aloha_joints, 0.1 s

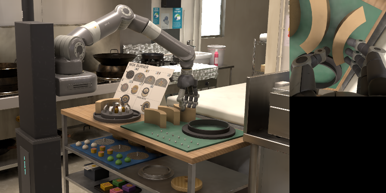R joints -23 66 -43 75 31 65 -67, 731 -17 96, 3 1 -100, 94 34 3, 41, tips 0 -34 176, 30 32 178, 0 31 178, -30 32 178. Torso joints 888. Camera -743 -1751 632, 56 80 -21, 82 -57 1
[-0.404, 1.150, -0.745, 1.316, 0.549, 1.139, -1.173, 0.27, 0.000, -0.034, 0.176, 0.030, 0.032, 0.178, 0.000, 0.031, 0.178, -0.030, 0.032, 0.178, 0.888]

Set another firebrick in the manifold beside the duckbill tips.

[-0.404, 1.176, -0.745, 1.311, 0.576, 1.122, -1.175, 0.15, 0.000, -0.022, 0.176, 0.030, 0.031, 0.178, 0.000, 0.019, 0.178, -0.030, 0.028, 0.178, 0.888]
